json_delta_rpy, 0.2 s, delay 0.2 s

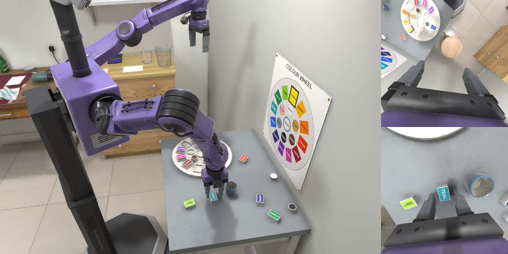R 346 -424 41, 0 0 -100, 93 -37 0, 45. L 587 22 468, 0 0 -100, 0 100 0, 94. Base. Camera -88 -954 864, 43 69 -59, 84 -55 -3

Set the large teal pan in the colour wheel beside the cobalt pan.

{"right": {"position": {"x": -1.0, "y": -0.4, "z": -10.2}}}
